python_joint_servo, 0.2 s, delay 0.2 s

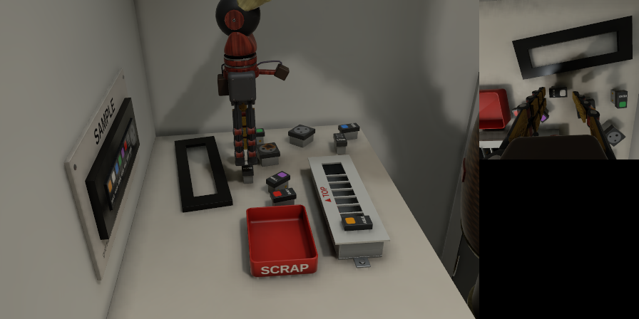R joints -13 34 25 84 1 37 -11, 639 149 76, 0 1 -100, 41 -91 -1, 60. Torso joints 259. Camera 301 942 544, 35 -79 -50, -92 -38 -5
arm.servo_j([-0.234, 0.585, 0.428, 1.473, 0.019, 0.650, -0.198])
arm.gripper.move(0.060)
torso.move(0.259)

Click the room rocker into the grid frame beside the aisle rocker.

arm.servo_j([-0.237, 0.598, 0.437, 1.469, 0.011, 0.626, -0.189])
